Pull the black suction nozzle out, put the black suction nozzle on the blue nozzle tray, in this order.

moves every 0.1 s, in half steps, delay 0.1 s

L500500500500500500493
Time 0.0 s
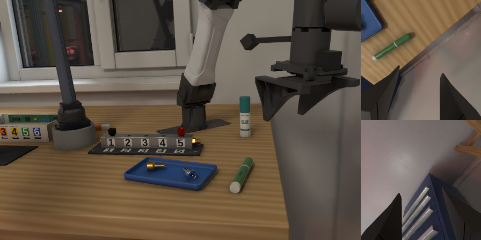C515 R413538332501600502590499544075 L545541398499600500590501544075

L488500504498504498500
L470500512494512498494
L438500528492524496500
L400496548492536496494
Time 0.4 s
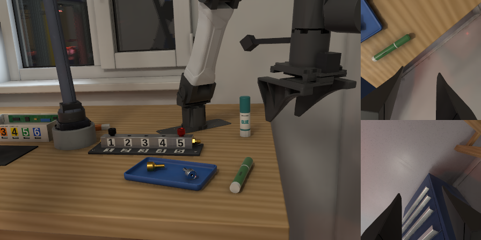C515 R413538333501600502590499544075 L544542398498600500590501544062

L370490559490546494500
L356490565488550494493
L352496571490552496500
L354504573492550496493
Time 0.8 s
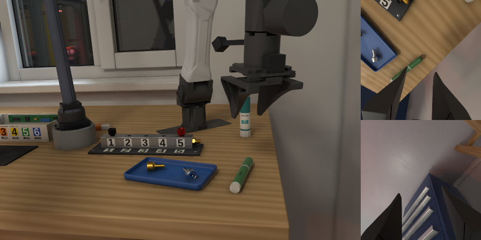C515 R413538333501600502590499544075 L526541406499600499597502526049

L354506573494550496500
L352506573492550498494
L350506573492548498500
L352506571492546498500
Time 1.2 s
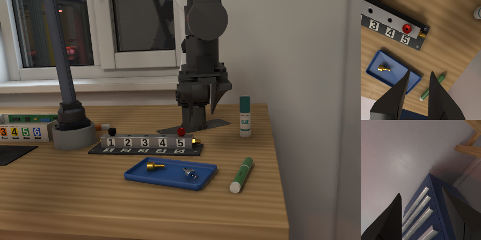C515 R413538333501600502590499544075 L505542417499600498600501500036

L350508571494546498500
L348510571494544498500
L346512571494544500500
L344514571492544500500
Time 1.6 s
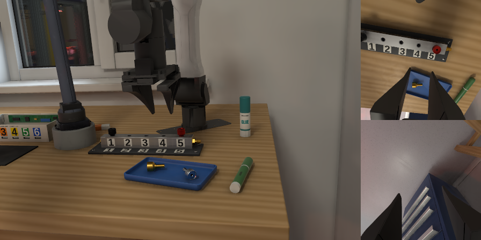C515 R413538333501600502590499544075 L484542426498600497597501474036

L354520569494540502500
L370528565494538500500
L396536551498528498500
L424538534
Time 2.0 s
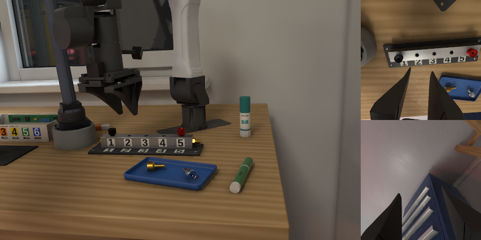C515 R413538333501600502590499544075 L466544436496600496589502455036

L448530518496508500500
hold
hold
hold
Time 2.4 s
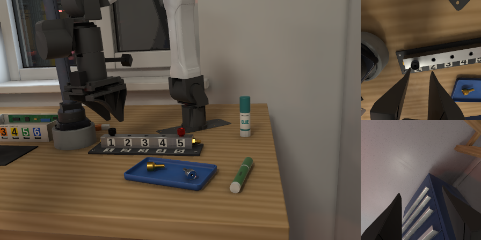C515 R413538333501600502590499544075 L457548441496600496585501447036

L492510498
L486522502498500500500
L480534508500500504500
L480550512502502506500
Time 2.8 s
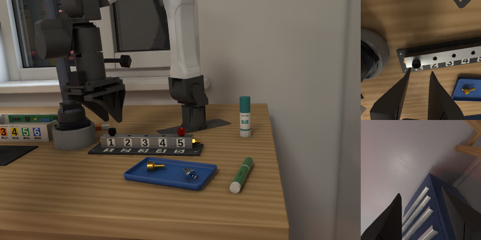C515 R413538333501600502590499544075 L457548440495600495585502448036

L484560514504502506500
L490558514506502504500
L490550512506502504500
L490536510
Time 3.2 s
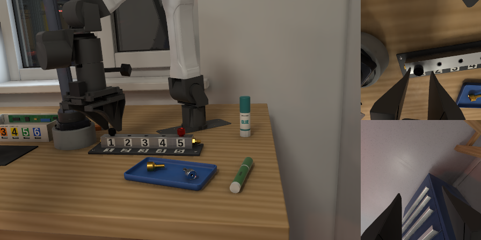C515 R413538333501600502590499544075 L456554442494600496585503447036

hold
hold
L494512506504502502464
hold
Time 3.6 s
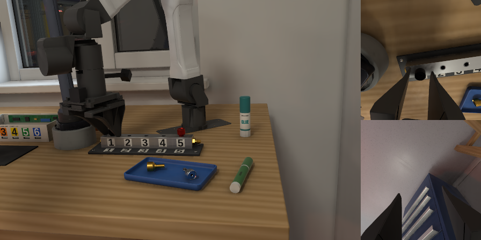C515 R413538333501600502590499544075 L455556442492600496585504447036

L498510508
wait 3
L500490508
L502470508
L502448508
L500426508502502500500
L498406506500502504500
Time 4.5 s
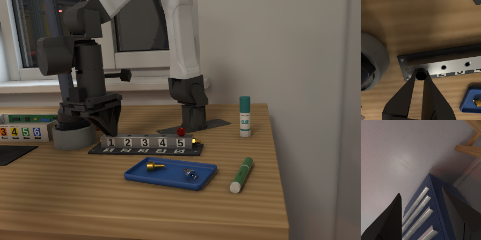C515 R413538333501600502590499544075 L455556442492600497585505447017

L498396504
L498410506
L502440510500502504500
hold
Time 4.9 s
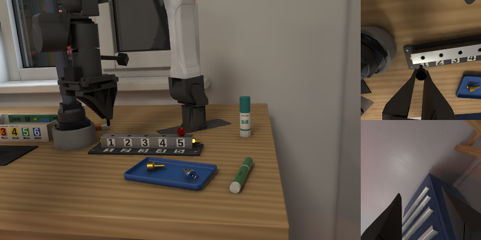C515 R413538333501600502590499544075 L453546441490599495585506447017

hold
L508488484492504508500
L514490452480506518500
L532488416468508526500
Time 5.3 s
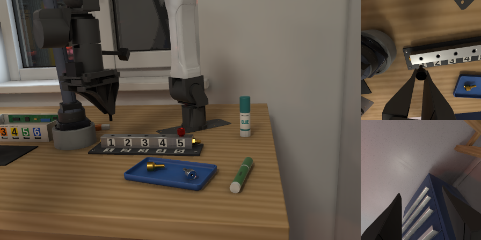C515 R413538332501600502590499544075 L455543441492600496585505447017

L553488386456510534500
L571490364450512534500
L579490354446516534500
L583492348442520534500
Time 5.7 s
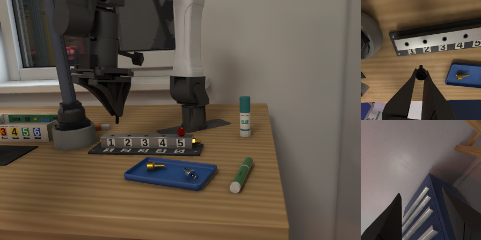C515 R413538332501600502590499544075 L463542429481596481585506447017

L583494346442522532500
L585502348442524530500
L583512350442526528500
L577524360444526526500
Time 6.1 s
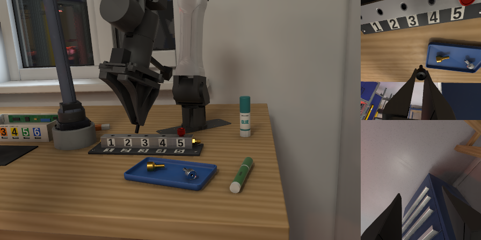C515 R413538333501600502590499544075 L477543411471588462584504445017

L567536374446524524500
L544552402456522520500
L524566428
L508564454478516510500
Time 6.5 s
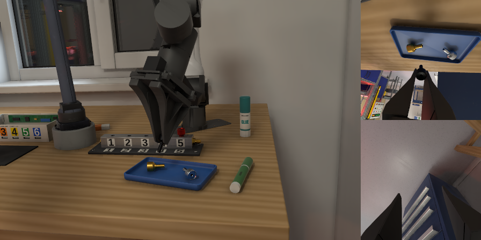C515 R413538333501600502590499544075 L488547398463578449581501442017

L498552470
L494536480488510504500
L496524484
L498516488
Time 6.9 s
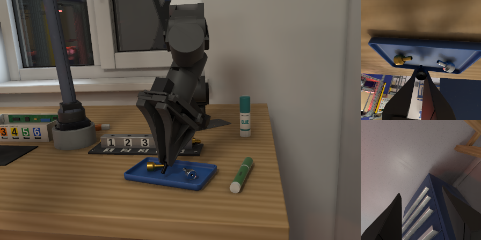C515 R413538332501600502590499544075 L489556394458573447578500438017

hold
hold
hold
L500512500
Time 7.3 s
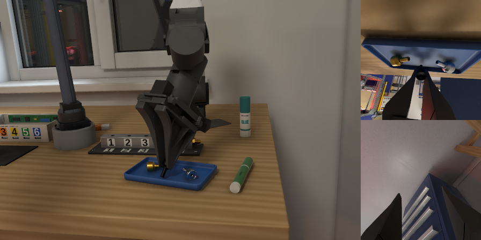C515 R413538332501600502590499544075 L489556393457572445577498437017

L500514502502502502510
L500516504502502502507
hold
hold
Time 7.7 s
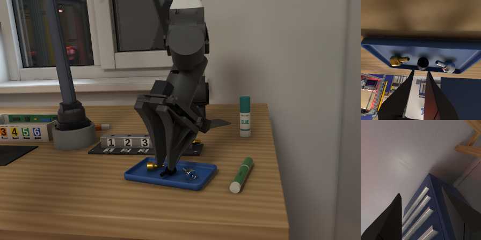C515 R413538333501600502590499544075 L489557392457572445577498437024

L502508504
L504486506
L506458508
L510426516502502500500
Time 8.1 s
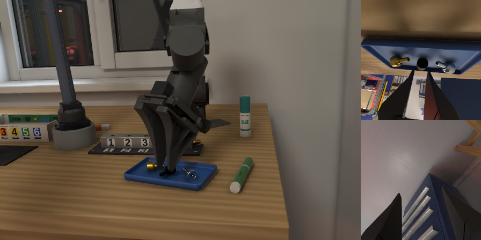C515 R413538333501600502590499544075 L489557392457572445577498437024

L514394522500502500526
L518366524
L522364532496502500538
L524390540500502500500
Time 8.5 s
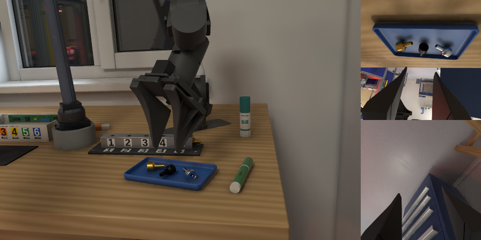C515 R413538332501600502590499544075 L490548393457572445577498437050

L522422544504502500500
L516454540
hold
L506484520
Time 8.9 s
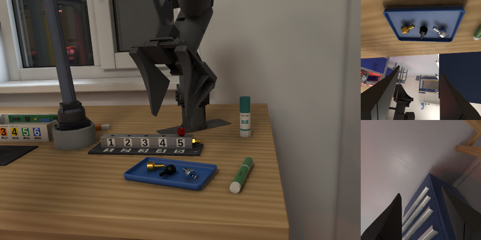C515 R413538332501600502590499544075 L494534397458570443578496437075

hold
hold
hold
hold
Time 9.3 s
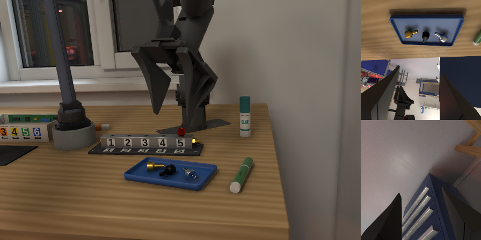C515 R413538333501600502590499544075 L494534399457572446577498437075

L500482498
hold
hold
hold
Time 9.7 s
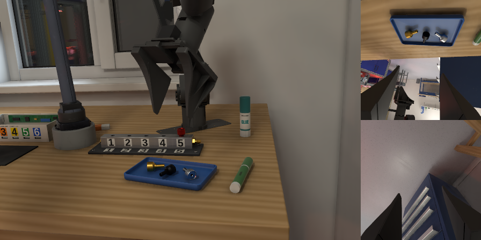C515 R413538332501600502590499544075 L494534399457572446577498437075

hold
hold
hold
hold
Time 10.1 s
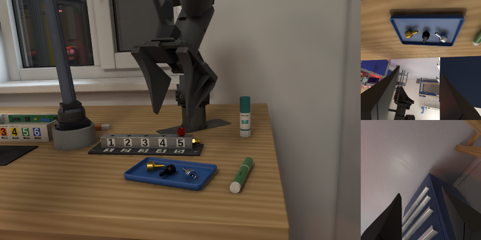C515 R413538332501600502590499544075 L494534399457572446577498437075

done
